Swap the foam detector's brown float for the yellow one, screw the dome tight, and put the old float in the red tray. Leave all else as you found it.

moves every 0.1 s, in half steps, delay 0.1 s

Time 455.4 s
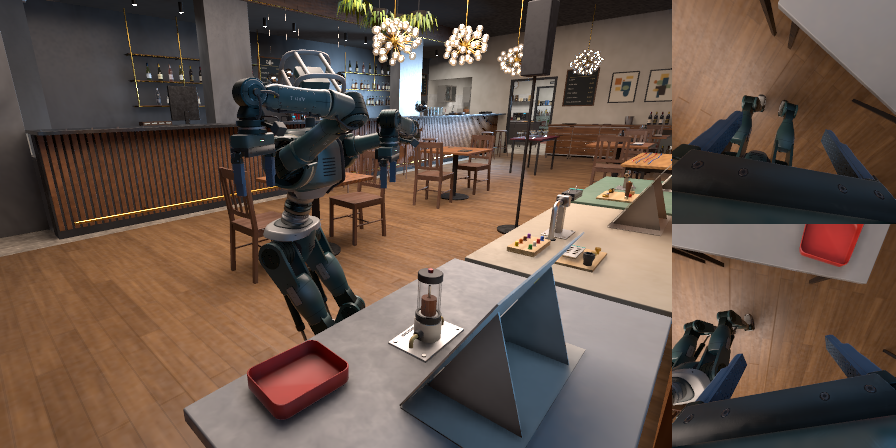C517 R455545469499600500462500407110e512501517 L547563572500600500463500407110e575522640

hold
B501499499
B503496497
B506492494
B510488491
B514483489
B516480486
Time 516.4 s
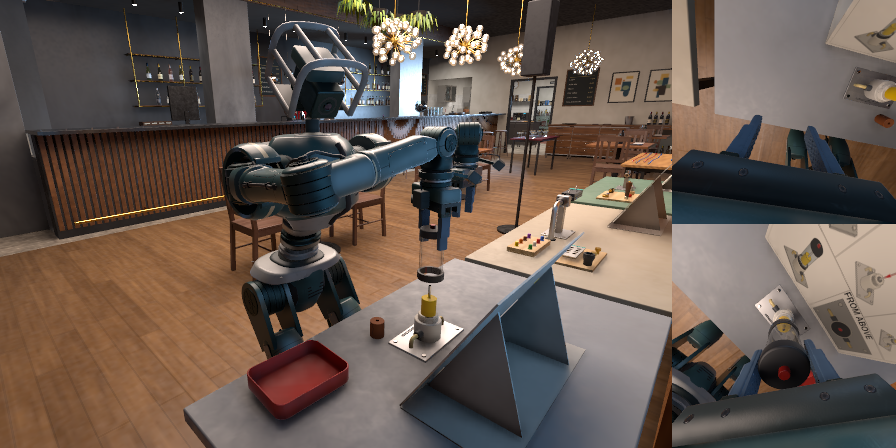C517 R554572444500600501535501406055e491531403 L590572506500600499429500429060e601533579

R500526500
R500544500
R500558500
R499564502
R499562502
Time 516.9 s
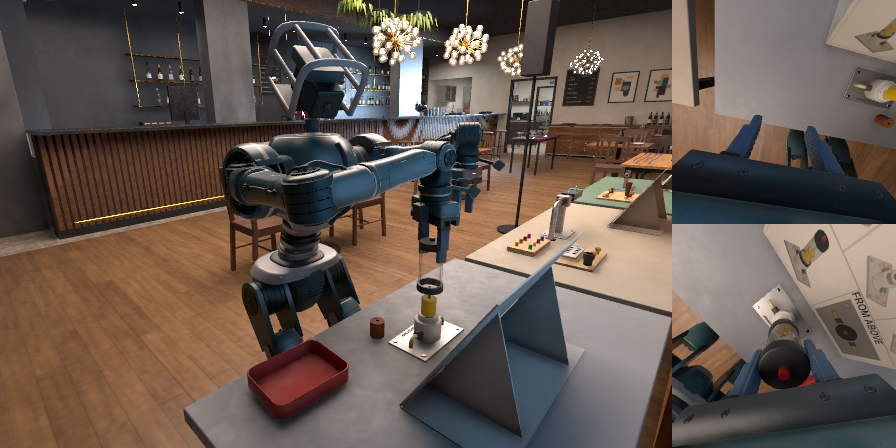C517 R554583444500600501535501406055e491537402 L590572506500600499429500429060e601533579

R500550500
R501536498
R500524500
R500518500
R500514500
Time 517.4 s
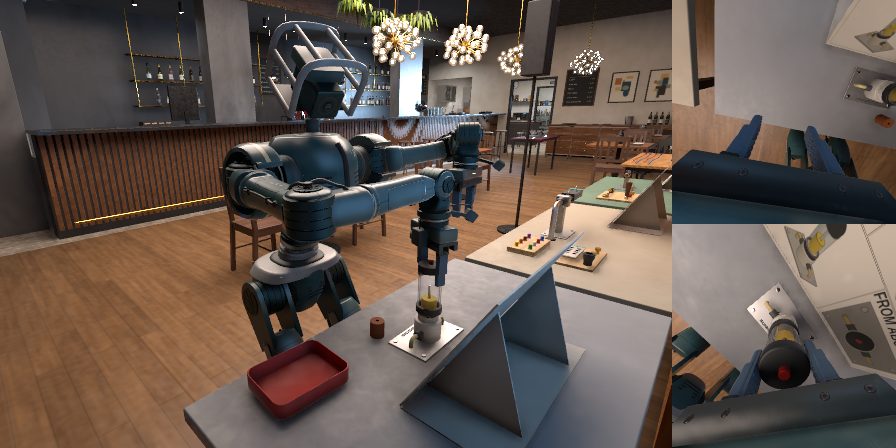C517 R554594444500600501535501406055e491542402 L590572506500600499429500429060e601533579

R500512500
hold
R499502502
hold
hold
R499502502500544500500
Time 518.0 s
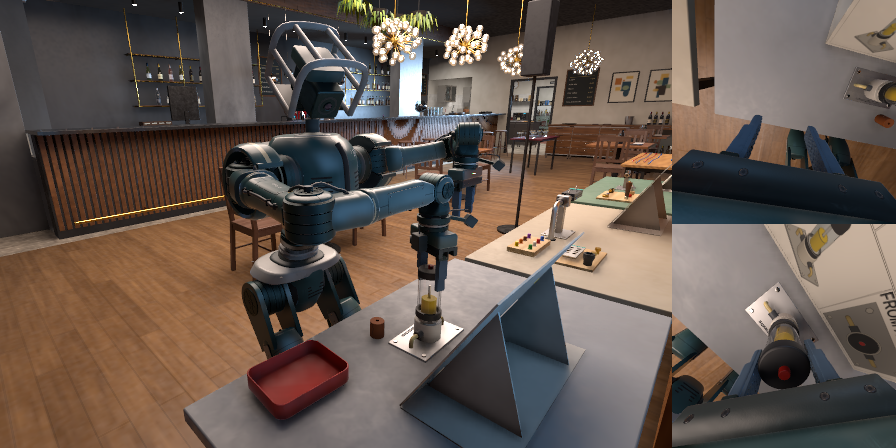C517 R554596444500600501535501406055e491543402 L590572506500600499429500429060e601533579

R499502502500586500500e503498502
R499502502500604500500
R499502502502606501500
R499502502502606501500
R498502503501604498500
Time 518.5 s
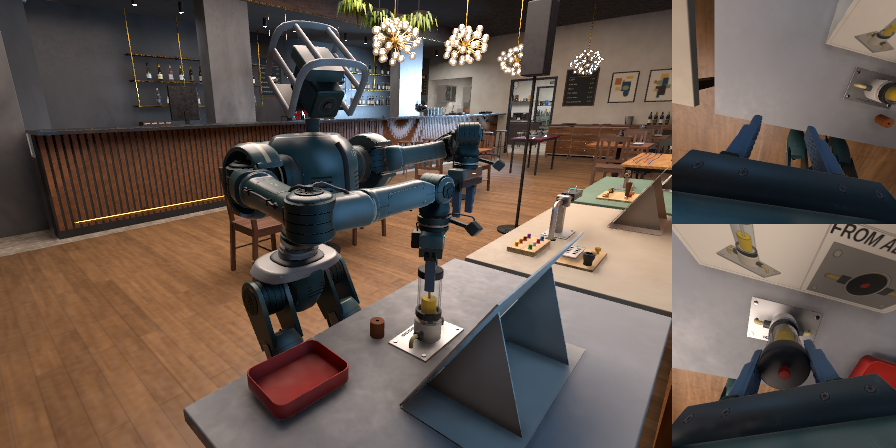C517 R554596443499600500449500414055e491543402 L590572506500600499429500429060e601532579

R498502503501606498500
R499502504503604499500
R499502504503606499500
R499502504502606497500e498500499
R499502504502606497500
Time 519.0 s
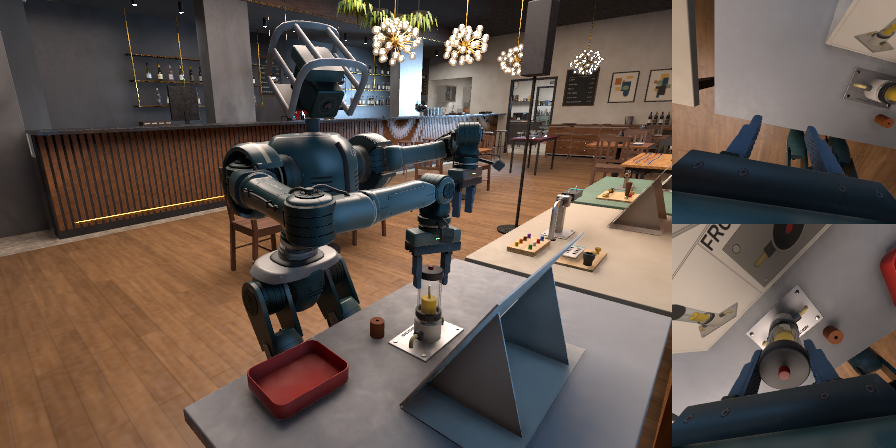C517 R553596443499600500400499493055e491543402 L590572506500600499429500429060e601532579

R501502506502606497500
R502502504501606496500
R502502504499606497500
R502502504499604497500
R502502504499604497500
